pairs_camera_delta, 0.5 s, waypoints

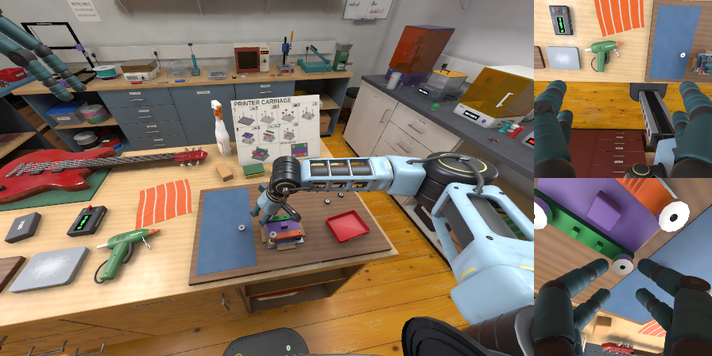R -4 113 583, -21 54 81, -66 53 -53, 29, tips 19 -22 131, 19 23 131, -19 22 131, -19 -22 131. L -372 -132 267, 0 71 71, 98 -12 12, 112, tips 19 66 131, 19 -66 131, -19 -66 131, -19 66 131. Base. Head -10 45. Camera 1448, 0 -70 -71

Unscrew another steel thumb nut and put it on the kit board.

R: position x=+2 y=-1 z=+3 rotation rx=+0.1 ry=+9.7 rz=+10.3 grip=+1 index index_x=+0 index_y=+0 index_z=+0 middle middle_x=+0 middle_y=+0 middle_z=+1 ring ring_x=+0 ring_y=+0 ring_z=+1 | L: position x=+0 y=+0 z=+0 rotation rx=+0.1 ry=+0.0 rz=+0.0 | base forward=+0 left=+0 turn_left=+0.0
